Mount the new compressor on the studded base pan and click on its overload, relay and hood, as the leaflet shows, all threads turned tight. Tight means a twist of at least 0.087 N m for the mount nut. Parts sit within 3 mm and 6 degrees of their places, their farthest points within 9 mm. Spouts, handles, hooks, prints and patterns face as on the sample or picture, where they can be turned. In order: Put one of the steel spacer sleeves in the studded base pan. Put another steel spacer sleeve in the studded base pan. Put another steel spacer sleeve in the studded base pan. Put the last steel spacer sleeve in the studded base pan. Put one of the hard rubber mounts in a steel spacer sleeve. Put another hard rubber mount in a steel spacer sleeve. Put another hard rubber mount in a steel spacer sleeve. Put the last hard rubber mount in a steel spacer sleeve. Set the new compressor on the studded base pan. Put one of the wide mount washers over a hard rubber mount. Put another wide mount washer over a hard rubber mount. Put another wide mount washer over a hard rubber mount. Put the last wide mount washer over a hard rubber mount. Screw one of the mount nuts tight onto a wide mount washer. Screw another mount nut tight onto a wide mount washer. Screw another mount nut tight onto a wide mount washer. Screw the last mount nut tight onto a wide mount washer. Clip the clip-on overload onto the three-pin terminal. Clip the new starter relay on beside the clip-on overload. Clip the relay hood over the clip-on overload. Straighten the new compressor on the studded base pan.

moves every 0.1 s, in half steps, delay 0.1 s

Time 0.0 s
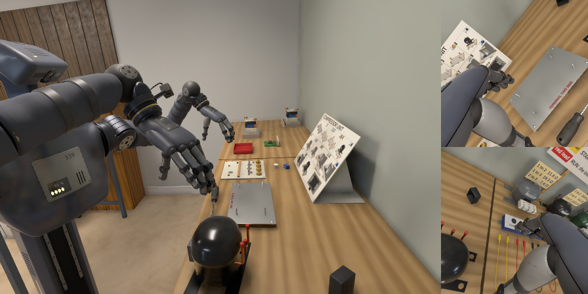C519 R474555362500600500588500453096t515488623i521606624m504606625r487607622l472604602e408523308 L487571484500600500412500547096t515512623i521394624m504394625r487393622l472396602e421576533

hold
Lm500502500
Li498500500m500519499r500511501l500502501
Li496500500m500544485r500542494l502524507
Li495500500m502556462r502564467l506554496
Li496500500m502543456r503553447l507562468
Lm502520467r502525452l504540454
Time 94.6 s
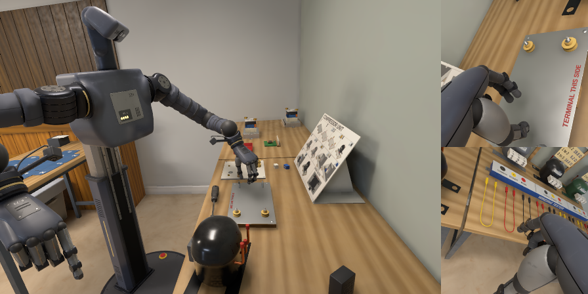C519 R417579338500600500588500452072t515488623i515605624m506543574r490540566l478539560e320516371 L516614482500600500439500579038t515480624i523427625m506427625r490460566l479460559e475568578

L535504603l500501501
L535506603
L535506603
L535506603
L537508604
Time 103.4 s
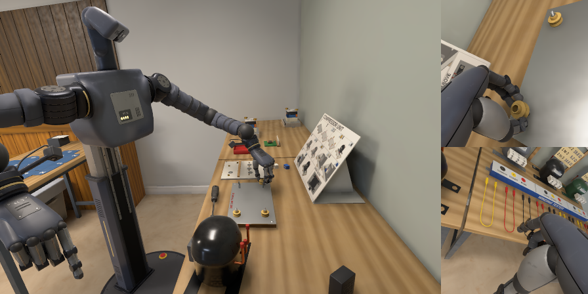C519 R417579338500600500588500452072t515488623i515605624m506543574r490540566l478539560e320516371 L533622485500600500439500579022t515473625i524435625m507436625r490458559l478459554e479567574

hold
Lt501490498i499505499m499504499
Lt502481494i498509497m499508497r500500499l501500499
Lt503475491i498513496m499511495r500499498l501500498
Lm500511495r500499497l500499498
Lt502475491i498514496m500512495l500499498
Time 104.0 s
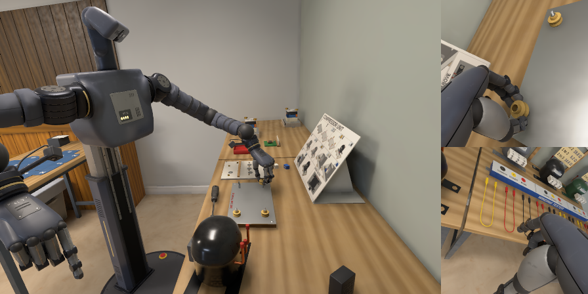C519 R417579338500600500588500452072t515488623i515605624m506543574r490540566l478539560e320516371 L533622485500600500439500579020t516471624i524435625m506437625r490458559l479459554e479567574

Lr499499498l500499498
L500502500i498515495r499499498
L500508500
L500514500
L500518500t502473490m499513495
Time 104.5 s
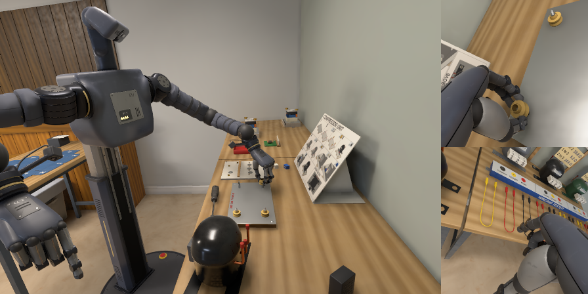C519 R417579338500600500588500452072t515488623i515605624m506543574r490540566l478539560e320516371 L533623485500600500439500579019t515471624i525436625m506437625r490457556l478458551e479567574

L500522500t503470488i497516495m499515494
L499524502t504467486i496517494m499516493
L499524502t504466485
L500524500i496518493
L500520500
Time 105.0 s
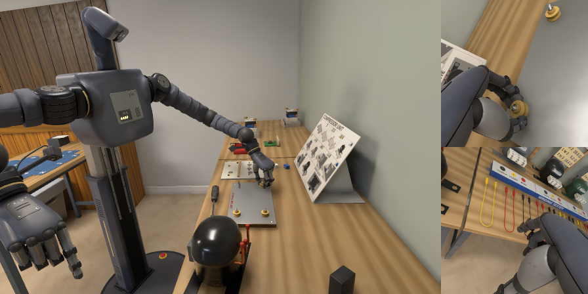C519 R417579338500600500588500452072t515488623i515605624m506543574r490540566l478539560e320516371 L533627485500600500439500579019t516471624i523436625m505438625r490457556l478458551e478569573

hold
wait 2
L501508503t501482494i499509497m501508497
L501504503t500499500i500500501m500500501
L501502503t500501500i500499500m500499500
L501498503t500502500i500497500m499497500
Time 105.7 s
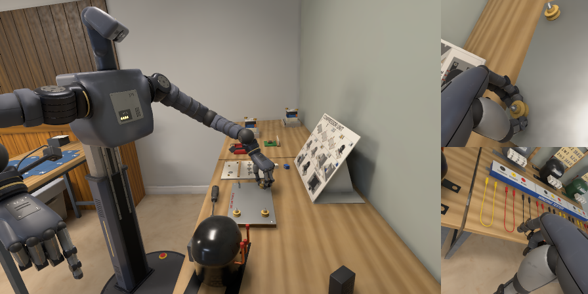C519 R417579338500600500588500452072t515488623i515605624m506543574r490540566l478539560e320516371 L533627485500600500439500579022t516473624i523435626m505437626r490457556l478458551e478569573

L501488503t500503499i500497499m500496499
L501474503t500507500i500492500m500492500r500501502l500501501
L499456506t500507500i500492500m501492500r500500504l501502505
L501448516t500505500i500495500r500501505l500501503
L505458549500504500500m501497500r500501503l501502504
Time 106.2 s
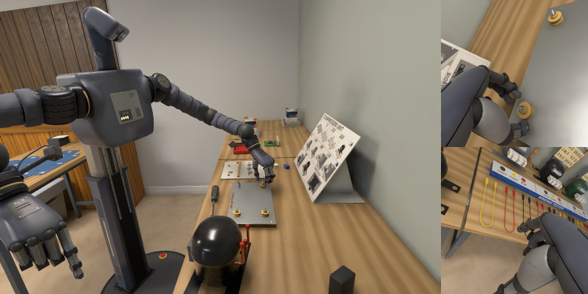C519 R417579338500600500588500452072t515488623i515605624m506543574r490540566l478539560e320516371 L533619487500600500439500579038t515480624i523426625m505428625r490458560l478460555e479565576

L508476581499506502500m501499500r500503504l501502503
L509490602499506502500t500499500
L510494604500506500500r500501504l500500502
L510498604500508500500
L511500603500508500500l500500501
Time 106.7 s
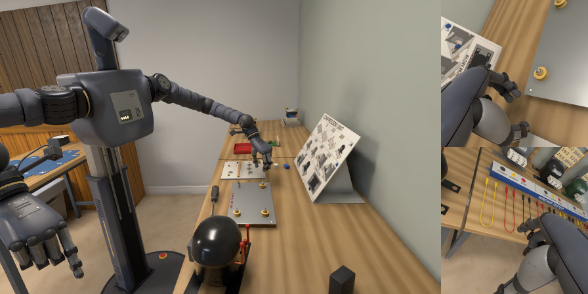C519 R417579338500600500588500452072t515488623i515605624m506543574r490540566l478539560e320516371 L535616512500600500444500583038t515479624i523426625m506427625r490460565l478461558e474551593

L511504603500508500500r500500501l500500502
L510508604500508500500
L510510604500508500500
L511510603500508500500
L510512600499506502500
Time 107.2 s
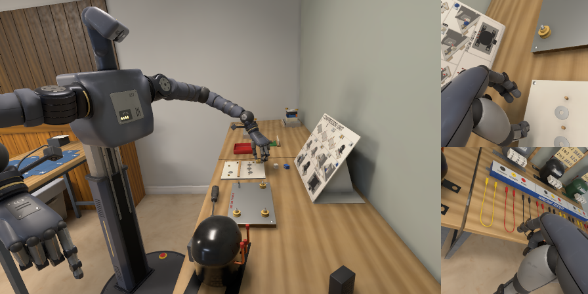C519 R417579338500600500588500452072t515488623i515605624m506543574r490540566l478539560e320516371 L538618539501600500450500586038t515479624i523426625m506427625r490460566l478461560e468537603

L510514596502506501500
L507514583502506501500
L506512567500504500500
L504510546
L501506529500502500500
